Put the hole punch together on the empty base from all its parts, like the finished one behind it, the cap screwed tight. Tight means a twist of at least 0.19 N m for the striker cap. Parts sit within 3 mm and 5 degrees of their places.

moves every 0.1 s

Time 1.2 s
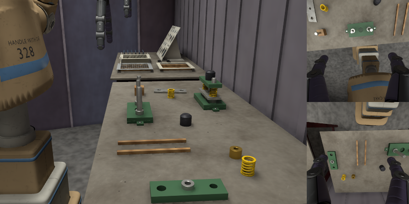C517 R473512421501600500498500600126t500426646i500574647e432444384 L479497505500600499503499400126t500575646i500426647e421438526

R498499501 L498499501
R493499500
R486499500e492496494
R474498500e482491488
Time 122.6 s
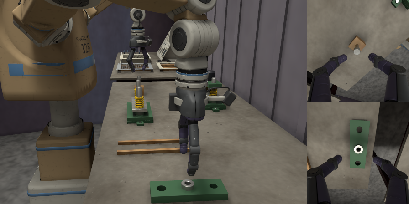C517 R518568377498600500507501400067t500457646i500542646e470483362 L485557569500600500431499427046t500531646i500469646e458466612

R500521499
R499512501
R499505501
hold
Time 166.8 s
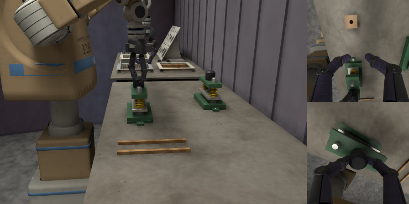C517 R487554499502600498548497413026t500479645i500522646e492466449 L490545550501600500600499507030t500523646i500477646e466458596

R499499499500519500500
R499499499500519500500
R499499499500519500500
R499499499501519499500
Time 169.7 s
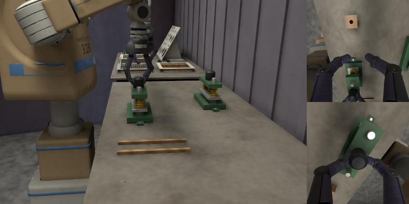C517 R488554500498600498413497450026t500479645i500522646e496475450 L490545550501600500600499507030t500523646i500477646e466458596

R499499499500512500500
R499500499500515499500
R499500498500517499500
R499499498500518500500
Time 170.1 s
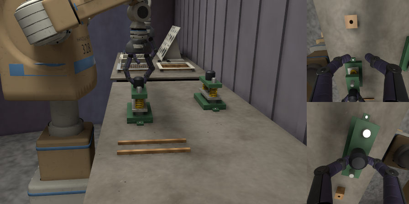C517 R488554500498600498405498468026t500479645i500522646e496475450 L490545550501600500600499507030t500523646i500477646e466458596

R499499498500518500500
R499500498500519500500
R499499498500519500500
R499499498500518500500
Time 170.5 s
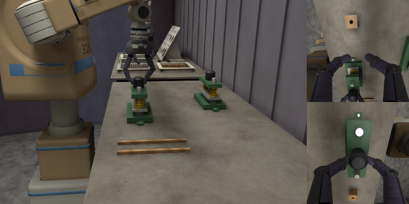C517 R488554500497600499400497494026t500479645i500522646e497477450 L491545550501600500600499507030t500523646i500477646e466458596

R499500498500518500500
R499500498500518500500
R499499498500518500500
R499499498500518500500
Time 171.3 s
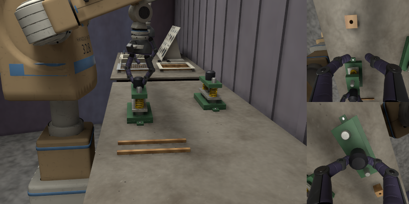C517 R489554499497600501410497544026t500479645i500522646e498478448 L491545550501600500600499507030t500523646i500477646e466458596

R499499498500518500500
R499499498500518500500
R499500498500518500500
R499500498500518500500
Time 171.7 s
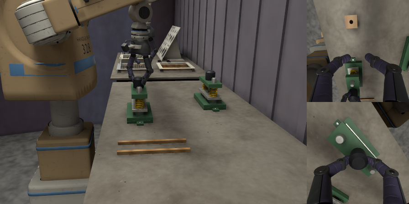C517 R489554499497600502425497566026t500479645i500522646e499478447 L490545550501600500600499507030t500523646i500477646e466458596

R499499498500518500500
R499499498500518500500
R499499498500518500500
R499499497500518500500
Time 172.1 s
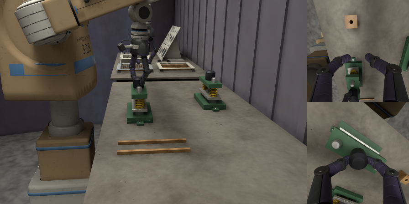C517 R489554499497600502444497583026t500479645i500522646e499478447 L490545550501600500600499507030t500523646i500477646e466458596

R499500497500518500500
R499500498500518500500
R499499498500518500500
R498499498500518500500
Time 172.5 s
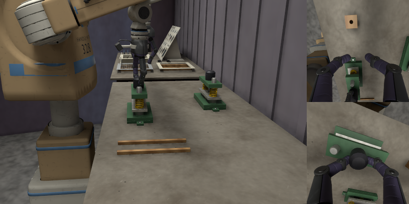C517 R489554499498600503468497595026t500479645i500522646e499478446 L490545550501600500600499507030t500523646i500477646e466458596

R498500498500518500500
R499500498500518500500
R498499498500518500500
R498499498500518500500i500470486
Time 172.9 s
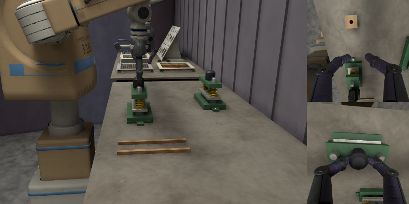C517 R488554499499600503493496600026t500479645i500522646e499479446 L490545550501600500600499507030t500523646i500477646e466458596

R498500498500518500500
R498500498500518500500
R498499498500518500500
R498499498500518500500
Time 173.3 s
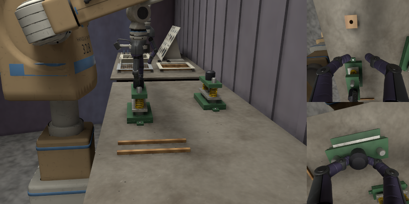C517 R488554498500600504519496598026t500479645i500522646e499479446 L491545550501600500600499507030t500523646i500477646e466458596

R498500498500518500500
R498499498500517500500
R498499498500518500500
R498500498500517500500
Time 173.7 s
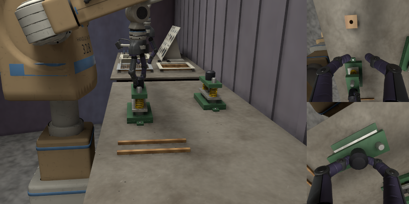C517 R488554498501600504544496590026t500479645i500522646e499478446 L491545550501600500600499507030t500523646i500477646e466458596

R498500498500515500500
R498499498500513500500
R498499498500511500500
R498500498500509500500
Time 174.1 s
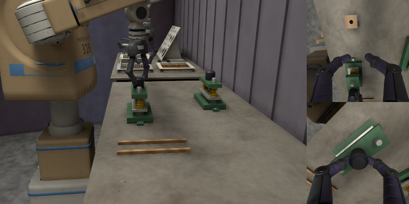C517 R488555498501600504560496580026t500479645i500523646e499478446 L491545550501600500600499507030t500523646i500477646e466458596

R498500498500508500500
hold
hold
R499499499500500500500t500516494i500473489
Rt500507498i500488497
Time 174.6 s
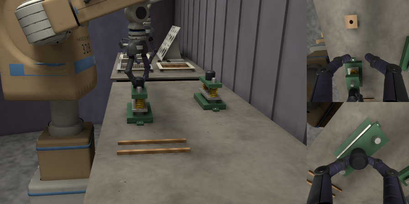C517 R488554498501600504566496575028t500479645i500523646e499478446 L490545550501600500600499507030t500523646i500477646e466458596

Rt500499500i500501500
Rt500497500i500503500
Rt500496500i500504500
Rt500488500i500511500
Rt500489501
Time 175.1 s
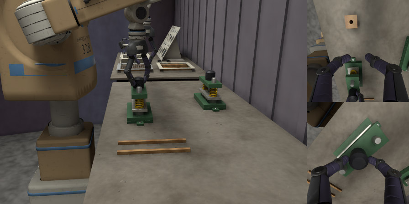C517 R488555498501600503566496575044t500470645i500531647e499478446 L491545550501600500600499507030t500523646i500477646e466458596

Ri500507500
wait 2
Rt500499500
R499498498500497500500e499495499
R499498498499493501500e496489500
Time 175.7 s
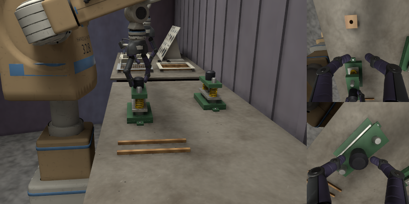C517 R488555498501600503565497576053t500465646i500535646e499478446 L491545550501600500600499507030t500523646i500477646e466458596

R498497499498489501500e493484503
R497497500497486500500e490483505
R498497499498480500500e490483504
R499498498499474500500
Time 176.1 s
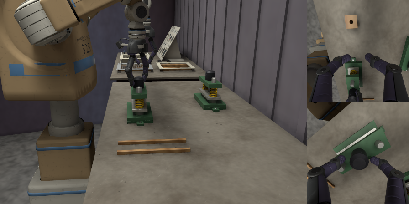C517 R487554498500600500549500587053t500465646i500535646e495471447 L490545550501600500600499507030t500523646i500477646e466458596

R500498498500466500500
R500499499500459500500
R499499499500454500500e495492500
R498499499500451500500
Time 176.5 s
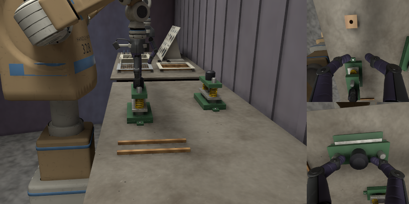C517 R488554498500600500495500600053t500465646i500535646e494468447 L491545550501600500600499507030t500523646i500477646e466458596

R498498499501448500500
R499498499501447500500
R499499499500448500500e494491500
R499499499500449500500
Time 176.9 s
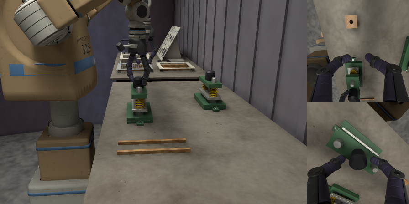C517 R488554499500600501428500570053t500465646i500535646e491464447 L491545550501600500600499507030t500523646i500477646e466458596

R499499499500449500500
R499498498500448500500
R499499498501447500500e493490501
R499499499501447500500
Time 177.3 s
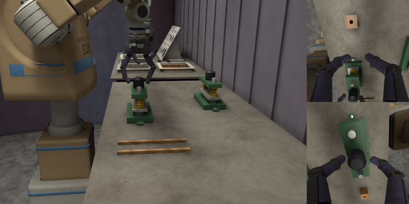C517 R488554499499600501400499504053t500465646i500535646e489460448 L491545550501600500600499507030t500523646i500477646e466458596

R499499499501447500500
R499499498500447500500
R499498498500448499500
R499498499501447499500
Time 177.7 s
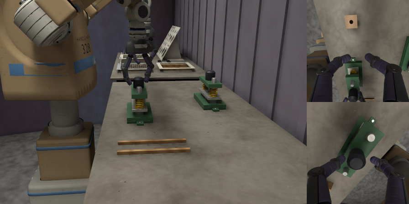C517 R487554499499600500424499435053t500465646i500535646e486457448 L490545550501600500600499507030t500523646i500477646e466458596

R499499500501448500500e491492502
R499499500500449500500
R499498499500448500500
R499498499501448500500
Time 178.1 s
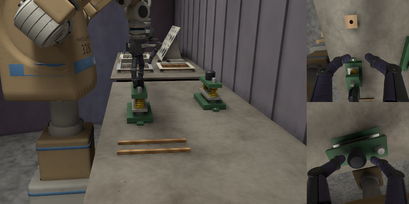C517 R487554499499600500488500401053t500465646i500535646e482454450 L490545550501600500600499507030t500523646i500477646e466458596

R500499498501447500500
R500499499501448500500
R499499499500449500500e490493505
R499499499500448500500
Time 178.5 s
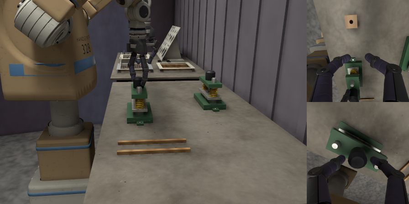C517 R487554499499600500559500419053t500465646i500535646e478451451 L491545550501600500600499507030t500523646i500477646e466458596

R499499498500448500500e497498501
R499499498501448500500
R499499499501452500500e503502499
R499499499501455500500
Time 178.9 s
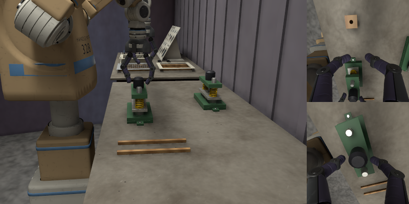C517 R487554498499600499598501479053t500465646i500535646e477450451 L491545550501600500600499507030t500523646i500477646e466458596

R499499499500463500500
R499499498500470499500
R499499499500477500500
R499499499500483500500
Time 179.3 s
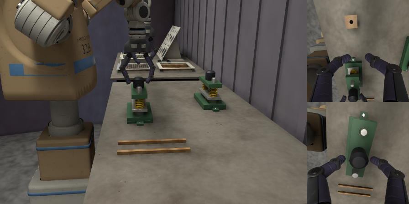C517 R487554498500600499597500525053t500465646i500535646e476449452 L490545550501600500600499507030t500523646i500477646e466458596

R499499499500491500500
hold
hold
R499498499t500503500i500497500
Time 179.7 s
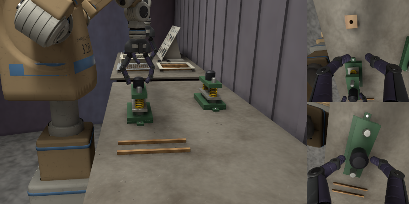C517 R487554498500600499595501533053t500465646i500535646e475449452 L490545550501600500600499507030t500523646i500477646e466458596

R500498499i500495500
R500498500t500510498i500485497
R500499500t500504499i500495499
R500499500501500499500t500511498i500485497
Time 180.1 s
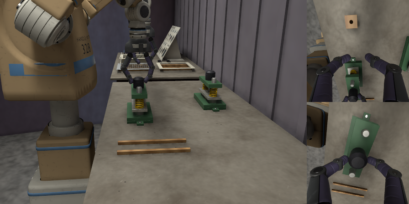C517 R488554499500600499595500532038t500472645i500527645e475449453 L491545550501600500600499507030t500523646i500477646e466458596

Rt500497501i500504501
Ri500506502
Rt500495501i500507501
Rt500498501i500503501
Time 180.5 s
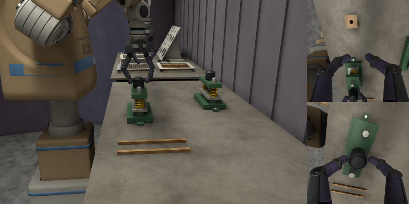C517 R488554499501600500595499532046t500469646i500531647e475449452 L490545550501600500600499507030t500523646i500477646e466458596

hold
Rt500505500i500495500
Rt500506500i500494500
Rt500506500i500494500
Rt500502500i500494500
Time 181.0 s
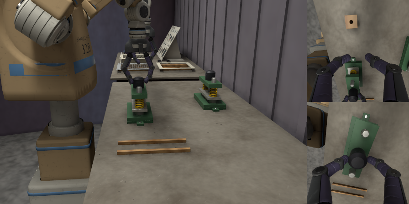C517 R488554499501600500595500532037t500473646i500527647e475449452 L490545550501600500600499507030t500523646i500477646e466458596

Rt500500499i500494499
Rt500506498i500492497
Rt500513497i500485495
Rt500518495i500479492
Rt500516495
Ri500478492
Rt500515495
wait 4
R500497500
hold
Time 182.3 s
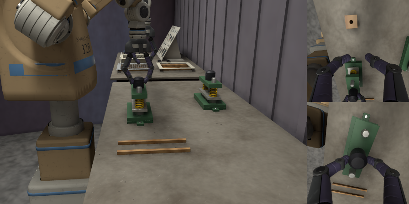C517 R488554499500600500595500532033t500475646i500524647e475449452 L490545550501600500600499507030t500523646i500477646e466458596

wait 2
R499497499500501500500
R499498499500504500500
R499498499500508500500
R499498499500511500500
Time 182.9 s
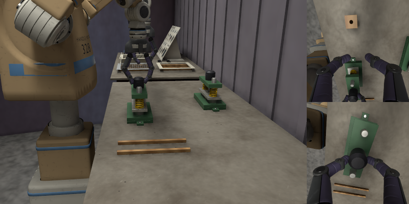C517 R488554499500600500596500527033t500475646i500524646e475449452 L491545550501600500600499507030t500523646i500477646e466458596

R499498499500514500500
R499499499500517500500
R499499499500518500500
R499499499500519499500
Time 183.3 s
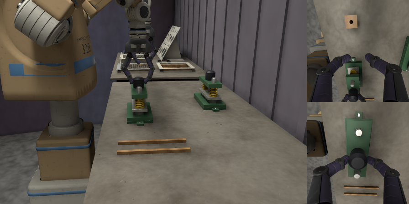C517 R487554499500600499600500505032t500475646i500524646e477450452 L490545550501600500600499507030t500523646i500477646e466458596

R499499499500519499500
R499500499500519500500
R500500499501519500500
R499500499500519500500
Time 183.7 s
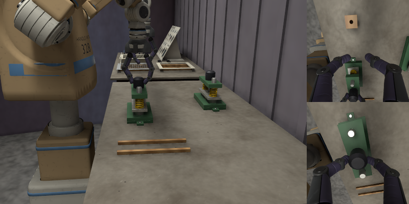C517 R487554499500600500597500478032t500475646i500524646e479451451 L490545550501600500600499507030t500523646i500477646e466458596

R499500499500518500500
R499500499500518500500
R499499499500519500500
R499499499500519499500
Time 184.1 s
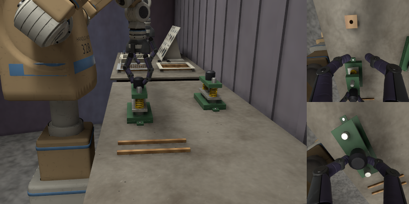C517 R487554499500600499588500453032t500475646i500524646e480452451 L490545550501600500600499507030t500523646i500477646e466458596

R499500499500519499500
R499500499500519500500
R499499499500519500500
R499499499500518500500
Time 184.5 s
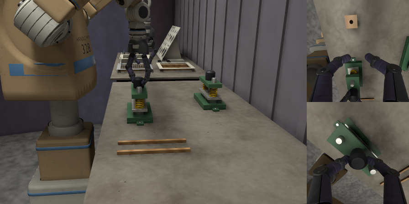C517 R487554499500600499572500431032t500475646i500524646e482454451 L490545550501600500600499507030t500523646i500477646e466458596

R499500499500518500500
R499500499500519500500
R499500499500519500500
R499499499500519500500
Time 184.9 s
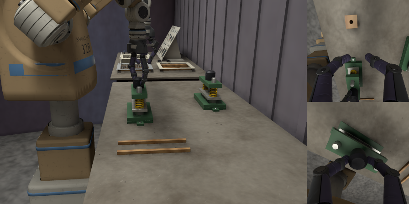C517 R487554499500600499551500414032t500475646i500524646e483455450 L490545550501600500600499507030t500523646i500477646e466458596

R499499499500519500500
R499500499500519499500
R499500499500518499500
R499499499500518500500
